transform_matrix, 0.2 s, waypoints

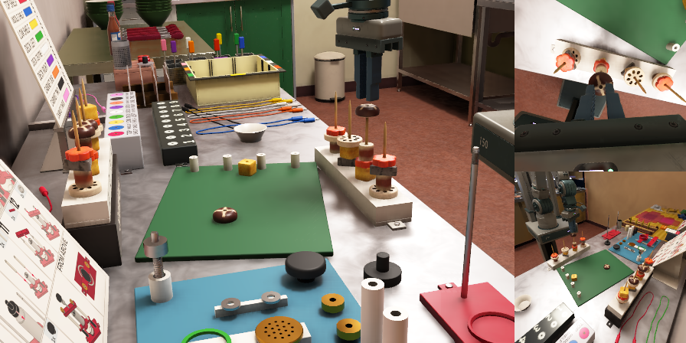R 424 18 188, -1 0 -100, 43 -90 -1, 13. Base. Camera 690 975 422, -7 -93 -35, -99 10 -5
matrix: 0.902 0.431 -0.006 0.424 0.431 -0.902 0.004 0.018 -0.003 -0.006 -1.000 0.188; gripper: 0.013
base: 0.000 0.000 0.000

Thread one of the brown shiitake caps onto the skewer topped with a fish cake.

matrix: 0.902 0.431 -0.007 0.424 0.431 -0.902 0.004 0.019 -0.005 -0.007 -1.000 0.179
